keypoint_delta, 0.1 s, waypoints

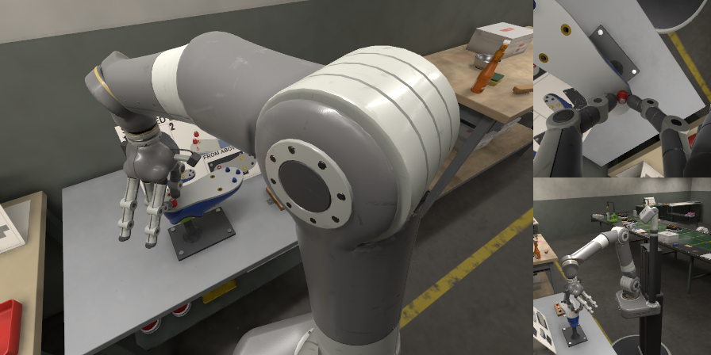R -231 471 392, 0 100 0, -25 0 -97, 13, tips 0 -20 176, 30 124 157, 0 17 178, -30 125 157. Base. Head -14 46. Camera 693, 0 72 70, 100 0 0

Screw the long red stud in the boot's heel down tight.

R500502500498501494502501506t500503500i500500500m500497500r500501500 B500500499 E503500
